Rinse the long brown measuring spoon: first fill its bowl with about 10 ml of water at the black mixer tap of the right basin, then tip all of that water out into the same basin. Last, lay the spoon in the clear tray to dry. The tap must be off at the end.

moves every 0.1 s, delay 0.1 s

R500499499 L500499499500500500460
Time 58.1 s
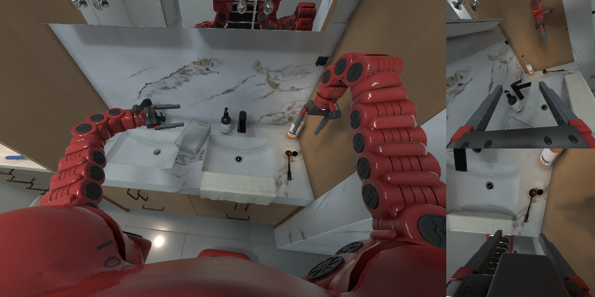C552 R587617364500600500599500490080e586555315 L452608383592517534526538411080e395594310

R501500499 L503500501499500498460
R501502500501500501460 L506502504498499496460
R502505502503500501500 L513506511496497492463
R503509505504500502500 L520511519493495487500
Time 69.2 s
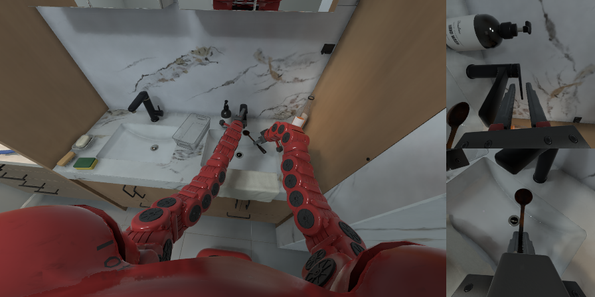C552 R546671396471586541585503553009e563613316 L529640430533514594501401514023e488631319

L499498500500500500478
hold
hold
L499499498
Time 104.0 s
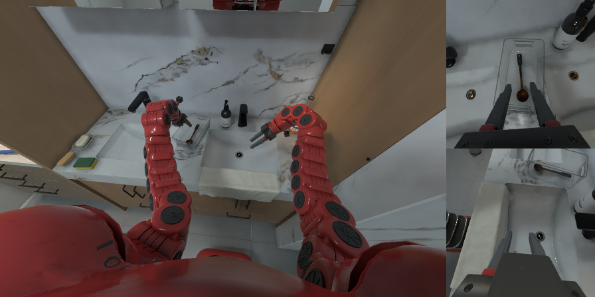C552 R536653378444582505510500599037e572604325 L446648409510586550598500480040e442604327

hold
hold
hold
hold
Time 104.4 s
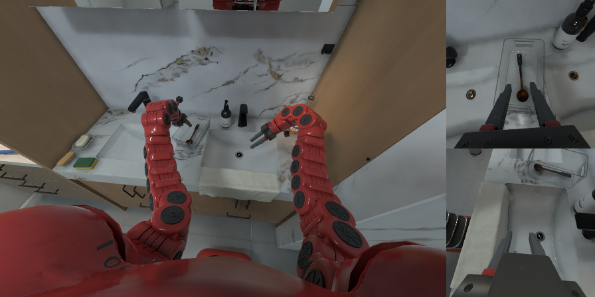C552 R536653378444582505510500599037e572604325 L446648409510586550598500480040e442604327

done
